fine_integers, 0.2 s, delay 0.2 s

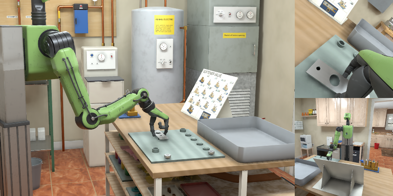R 540 -252 845, -1 0 -100, 95 -30 0, 24, tips 15 19 124, 15 72 125, 6 44 70, -10 40 62. Base. Camera -670 -1905 1401, 56 81 -18, 82 -57 0
53955,-25221,84525,-25360,-18532,103,2423,1527,1882,12433,1514,7245,12522,646,4364,6968,-1001,4040,6162,0,0,0

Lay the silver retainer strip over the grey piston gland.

53953,-25226,85169,-25359,-18535,104,965,1550,3446,12130,1659,5767,12199,646,4365,6529,-999,4130,5715,-3,0,-2
